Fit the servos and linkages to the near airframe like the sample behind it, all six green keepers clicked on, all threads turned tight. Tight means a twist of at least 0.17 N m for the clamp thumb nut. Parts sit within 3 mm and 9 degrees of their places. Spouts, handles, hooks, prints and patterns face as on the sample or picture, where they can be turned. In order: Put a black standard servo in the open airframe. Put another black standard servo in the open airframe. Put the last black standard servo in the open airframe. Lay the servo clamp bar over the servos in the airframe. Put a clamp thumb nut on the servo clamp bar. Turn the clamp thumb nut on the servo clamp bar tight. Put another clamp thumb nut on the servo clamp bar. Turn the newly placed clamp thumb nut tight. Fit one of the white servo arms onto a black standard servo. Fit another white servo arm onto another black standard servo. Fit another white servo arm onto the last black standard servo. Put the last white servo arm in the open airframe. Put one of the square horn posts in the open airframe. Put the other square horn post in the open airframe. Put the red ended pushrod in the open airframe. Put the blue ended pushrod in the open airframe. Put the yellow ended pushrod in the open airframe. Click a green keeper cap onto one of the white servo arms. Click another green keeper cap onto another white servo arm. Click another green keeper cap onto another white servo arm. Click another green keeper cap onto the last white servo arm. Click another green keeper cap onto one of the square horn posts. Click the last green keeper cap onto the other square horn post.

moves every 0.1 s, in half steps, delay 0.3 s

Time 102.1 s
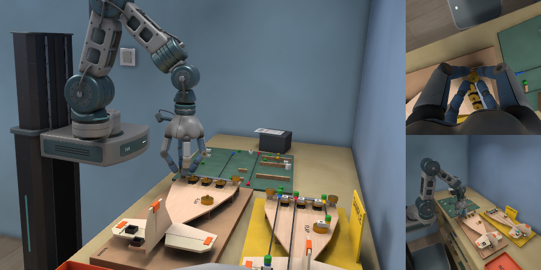C514 R489593530500600500596500527028t500477658i523500658m500524658r477500657e437479540

R500498500500390500500
R501500502500392500500
R500500500500392500500
R500500500499392498500
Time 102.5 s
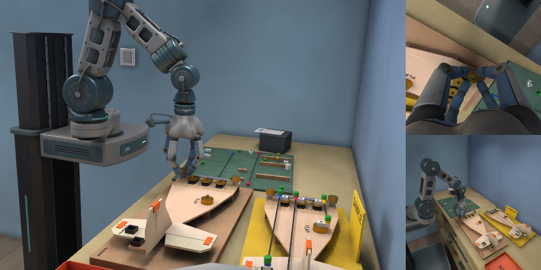C514 R489593530500600500546499589028t500477658i523500658m500524658r477500657e437479540

R500500500499390498500
R500500500500390500500
R500500500500398500500t500506500i495500500m500494500r505500500
R500500500500430500500
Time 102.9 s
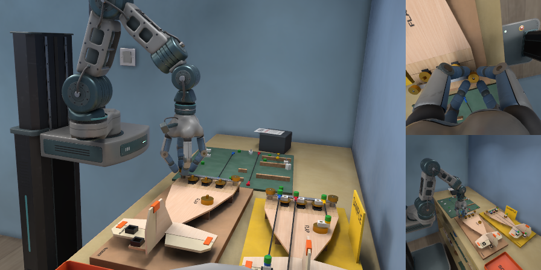C514 R489593531500600500467500595028t500477658i523500658m500524658r477500657e437479540

Rt500506500i495500500m500494500r505500500
R500500500500532500500t500502499i495500500m500499499r502500500
R500500500500584500500t500504498i495500498m500494497r504500498
R500502500500608500500t500507496i491500495m500489494r509500495e496504498
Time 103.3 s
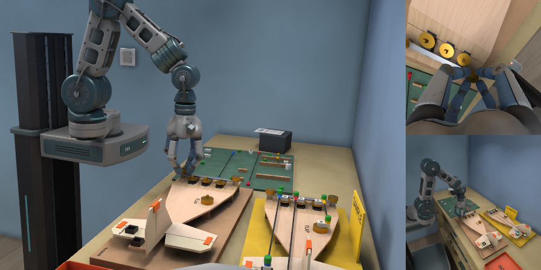C514 R489593531500600500414500551021t500480658i520500658m500521658r480500658e437479540

R500500500500612500500t500509495i488500493m500486493r513500493
R500500500500612500500
R500500500500612500500t500508496m500487494
R500498500500612500500r511500495
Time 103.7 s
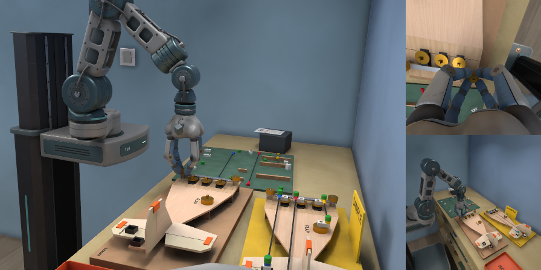C514 R489593530500600500447500585018t500482658i519500658m500519658r481500657e436480540

R500498500500612500500
R500498500500612500500
R500498500500612500500
R500498500500612500500
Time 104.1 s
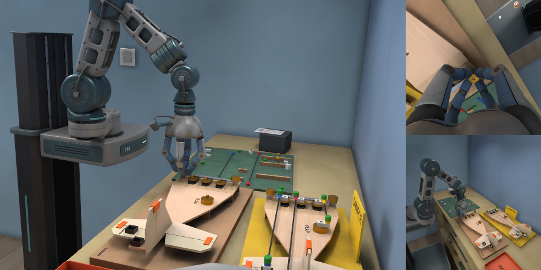C514 R489593530501600500528500596017t500483657i518500657m500519657r482500657e437479540

R502498499501610502500
R502498499500610500500
R502498499500612500500
R502498499500612500500e499502498
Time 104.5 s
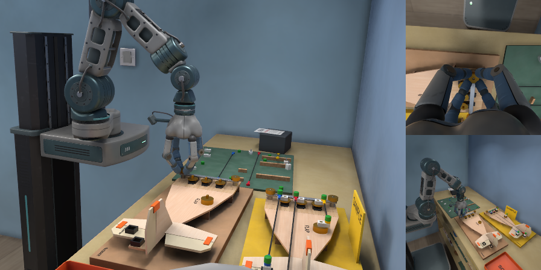C514 R489593531500600500590500544017t500483657i518500657m500519657r482500657e437479541

R502498499500612500500
R502498499500612500500
R502500499500612500500
R502498499500612500500
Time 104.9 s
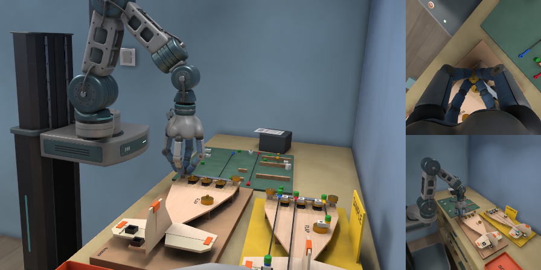C514 R489593531500600500593500463017t500482657i518500657m500518657r482500657e438479541

R500498497499612498500
R500498497499612498500
R500498497500612500500
R500498497500612500500e500500500
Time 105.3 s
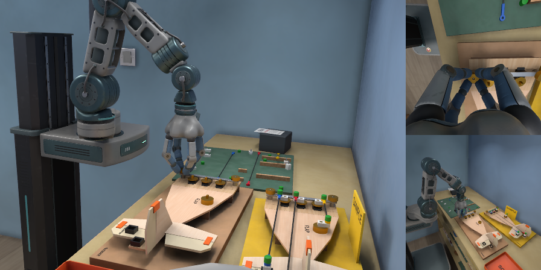C514 R489593531500600500535500406017t500482657i518500657m500519657r482500657e438478541

R499498498500612500500
R499498498500612500500
R499498498500612500500
R499498498500612500500
